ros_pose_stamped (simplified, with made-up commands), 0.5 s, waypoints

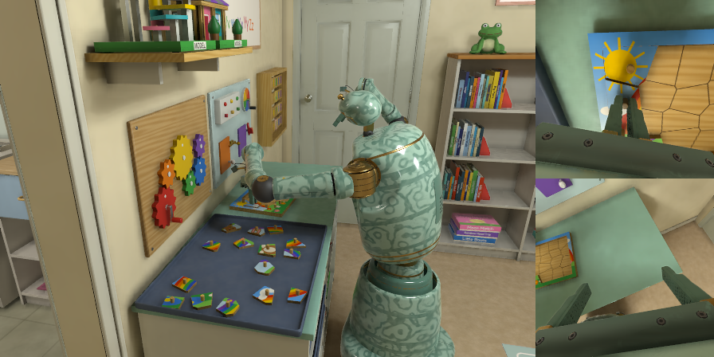R 391 -397 298, 56 0 -83, 1 -100 0, 110. L 607 112 38, 0 2 -100, -17 -98 -2, 9. Base. Camera -98 1433 686, 41 -85 -34, -90 -43 -1
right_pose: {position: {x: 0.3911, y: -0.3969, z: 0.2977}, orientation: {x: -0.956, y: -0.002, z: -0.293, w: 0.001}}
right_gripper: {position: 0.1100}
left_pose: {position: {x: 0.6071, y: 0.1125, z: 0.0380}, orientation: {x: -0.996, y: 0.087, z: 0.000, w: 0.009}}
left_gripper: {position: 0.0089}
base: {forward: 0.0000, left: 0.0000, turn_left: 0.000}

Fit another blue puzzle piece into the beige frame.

right_pose: {position: {x: 0.3911, y: -0.3970, z: 0.2973}, orientation: {x: -0.956, y: -0.002, z: -0.294, w: 0.001}}
left_pose: {position: {x: 0.6082, y: 0.1141, z: 0.0330}, orientation: {x: -0.996, y: 0.087, z: 0.000, w: 0.009}}
left_gripper: {position: 0.0002}
base: {forward: 0.0003, left: -0.0001, turn_left: -0.001}
